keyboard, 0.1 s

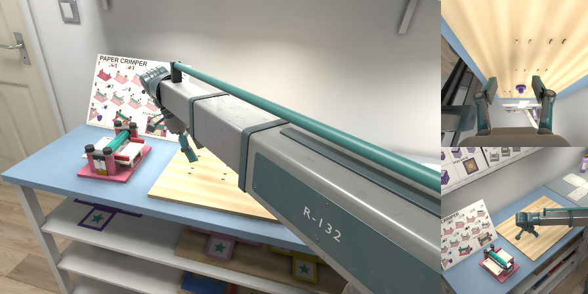R -51 423 665, 47 87 -11, 20 1 98, 67. Base. Camera 529, 3 52 85, 100 -5 0

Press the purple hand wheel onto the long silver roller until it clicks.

> d23 f5 s2 l3
